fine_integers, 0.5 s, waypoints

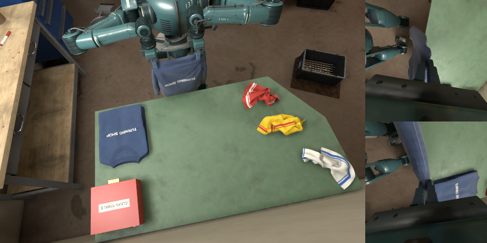R 304 -155 1097, 11 0 -99, 99 -2 11, 7. L 297 64 1094, 11 1 -99, 99 -1 11, 7. Base. Camera 952 -76 1843, -39 0 -92, 18 98 -8
30357,-15537,109744,21853,21474,1186,703,29729,6439,109420,21827,21573,1313,692,0,0,0

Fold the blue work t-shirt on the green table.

35211,-15670,105857,21932,21548,1104,650,34539,6304,105615,21893,21618,1129,610,-4,7,-1
